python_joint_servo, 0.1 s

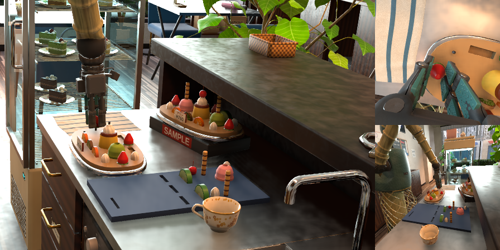R joints 137 -4 37 117 -53 -30 68, 583 97 64, 9 1 -100, 18 -98 0, 25. Torso joints 582. Base. Camera 466 -1687 657, 21 93 -31, 98 -19 8
arm.servo_j([2.384, -0.070, 0.654, 2.041, -0.927, -0.532, 1.189])
arm.gripper.move(0.025)
torso.move(0.582)
base.move(0.000, 0.000, 0.000)

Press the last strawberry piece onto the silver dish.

arm.servo_j([2.378, -0.080, 0.645, 2.040, -0.932, -0.518, 1.194])
arm.gripper.move(0.014)
